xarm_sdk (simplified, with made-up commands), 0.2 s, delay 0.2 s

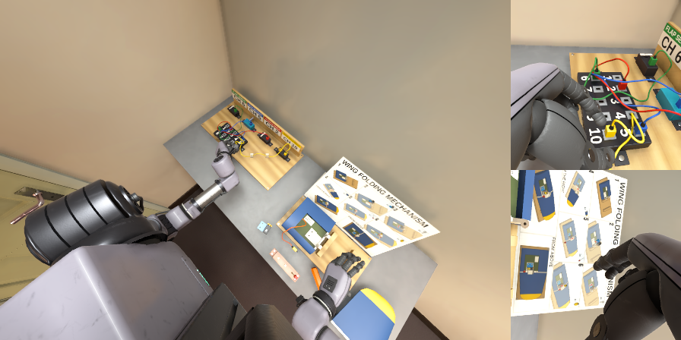R 343 -266 205, 60 -62 -51, 78 60 17, 96, tips 15 -12 123, 26 105 124, 5 106 125, -16 106 122, -40 102 103. L 415 419 108, 66 -1 -75, 11 -99 11, 14, tips 15 -27 124, 22 -66 125, 5 -44 74, -11 -40 65, -27 -38 59. Base. Head 46 69. Camera 199 40 873, 25 26 -93, 72 -70 0
right.set_servo_cartesian([342.9, -266.2, 204.8, 161.2, 57.3, 111.8])
right.set_gripper_position(850)
right.move_thumb(15.0, -12.1, 123.1)
right.move_index(25.9, 105.4, 124.4)
right.move_middle(5.0, 106.4, 125.3)
right.move_ring(-16.1, 106.2, 121.7)
right.move_little(-39.7, 102.0, 103.2)
left.set_servo_cartesian([415.5, 419.2, 107.6, 171.9, -40.3, 11.8])
left.set_gripper_position(120)
left.move_thumb(15.1, -26.5, 124.5)
left.move_index(22.2, -66.3, 125.3)
left.move_middle(5.0, -43.7, 73.9)
left.move_ring(-11.4, -40.5, 65.4)
left.move_little(-27.0, -37.6, 59.2)
base.move(0.0, 0.0, 0.0)
head.move(45.9, 68.7)

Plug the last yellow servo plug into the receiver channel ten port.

right.set_servo_cartesian([342.8, -266.4, 204.8, 161.2, 57.3, 111.8])
right.move_ring(-16.1, 106.2, 121.8)
left.set_servo_cartesian([402.6, 354.0, 122.9, 171.4, -40.5, 2.9])
left.set_gripper_position(119)
left.move_thumb(15.3, -26.7, 124.6)
left.move_index(22.3, -66.3, 125.3)
left.move_middle(5.0, -43.1, 73.5)
left.move_ring(-11.6, -40.8, 65.3)
left.move_little(-27.3, -37.5, 59.3)
base.move(-0.1, 0.1, 0.0)
